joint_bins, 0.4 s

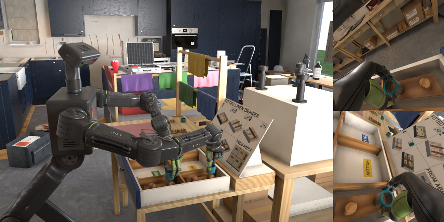R joints 77 28 -74 59 98 -62 -40, 620 -120 104, 0 0 -100, 43 90 0, 35, tips 15 20 124, 24 70 126, 6 70 125, -10 43 56, -22 42 51. L joints 85 6 -95 93 64 -53 35, 428 -157 103, -1 0 -100, -50 87 0, 34, tips 14 -21 124, 24 -71 125, 6 -69 125, -10 -43 56, -22 -42 51. Torso joints 376. Base. Camera 265 -1293 717, 12 95 -28, 99 -13 0

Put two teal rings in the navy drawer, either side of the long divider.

128 128 125 127 131 131 126 54 128 128 128 128 128 128 128 128 128 128 128 128 128 128 128 127 128 127 127 127 129 128 52 129 128 129 128 128 128 128 128 128 128 128 128 128 128 128 128 128 128 128
